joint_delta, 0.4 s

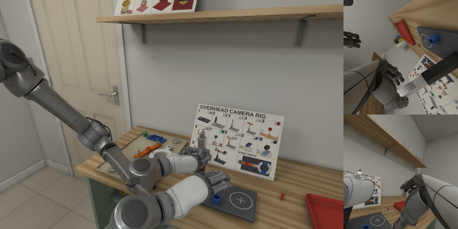R joints 32 16 -49 85 -26 -21 84, 709 78 224, 46 59 -66, 75 14 64, 104, tips 9 -10 133, 25 112 135, 6 113 135, -11 113 131. L joints 27 23 -48 81 -56 -78 9, 698 273 218, 36 93 -2, -93 36 -3, 40, tips 14 -23 134, 25 -79 135, 7 -78 135, -11 -43 70. Torso joints 859. Base. Camera 640 -343 624, -5 92 -38, 100 5 -1

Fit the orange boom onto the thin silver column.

Rt500500500i500500500m500500500r500500500 L412496600637543414584501t500501500i500500500m500500500r500499501
